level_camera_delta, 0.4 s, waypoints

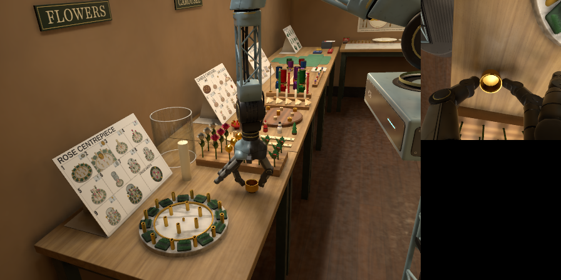R 105 644 1039, 0 100 0, -98 0 22, 45, tips 0 -36 176, 30 124 158, 0 33 178, -30 122 159. Camera 692, -3 41 91, 100 7 0

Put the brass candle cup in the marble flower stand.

R494481495500497500484t500505498i500487510m500492498r500490508
